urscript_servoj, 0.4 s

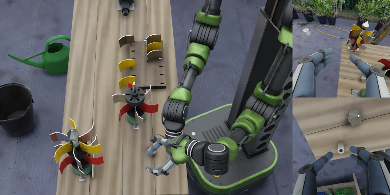R joints -45 24 64 12 -50 160, 493 213 81, 0 -1 -100, -50 -86 1, 40, tips 0 -29 146, 12 29 147, -12 28 147. L joints 28 13 104 69 -104 48, 623 304 323, 78 -28 -56, -34 -94 0, 40, tips 0 29 145, 12 -28 147, -12 -28 147. Torso joints 740. Base. Camera 873 844 1543, -23 -52 -82, -91 41 -1
servoj([-0.7804, 0.4240, 1.1142, 0.2161, -0.8763, 2.7950]) # right
rq_move(174) # right
set_thumb([0.000, -0.029, 0.146]) # right
set_index([0.012, 0.029, 0.147]) # right
set_middle([-0.012, 0.028, 0.147]) # right
servoj([0.4945, 0.2289, 1.8231, 1.1962, -1.8213, 0.8299]) # left
rq_move(174) # left
set_thumb([0.000, 0.029, 0.145]) # left
set_index([0.012, -0.028, 0.147]) # left
set_middle([-0.012, -0.028, 0.147]) # left
set_torso([0.740])
set_base([0.000, 0.000, 0.0000])

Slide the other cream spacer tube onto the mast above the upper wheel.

servoj([-0.7827, 0.4283, 1.0930, 0.2248, -0.8532, 2.7852]) # right
rq_move(177) # right
set_thumb([0.000, -0.027, 0.146]) # right
set_index([0.012, 0.026, 0.147]) # right
set_middle([-0.012, 0.026, 0.147]) # right
rq_move(175) # left
set_thumb([0.000, 0.028, 0.145]) # left
set_base([0.000, 0.000, -0.0001])
